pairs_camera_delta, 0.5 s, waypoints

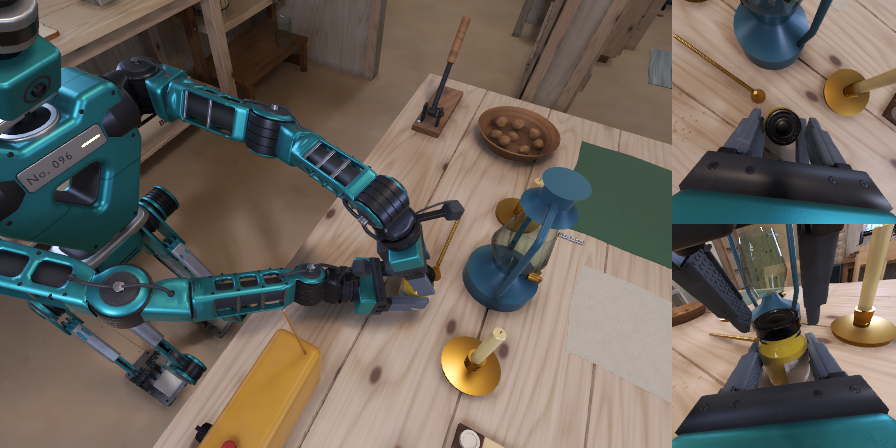R 154 120 729, 98 5 19, 8 78 -62, 59. L 158 87 688, 44 57 69, -4 78 -62, 63. Camera 1445, 3 -62 -78

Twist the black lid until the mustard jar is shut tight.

R: position x=+0 y=+0 z=+0 grip=-10 | L: position x=+0 y=-1 z=+1 rotation rx=+0.1 ry=-2.9 rz=-3.6 grip=-12
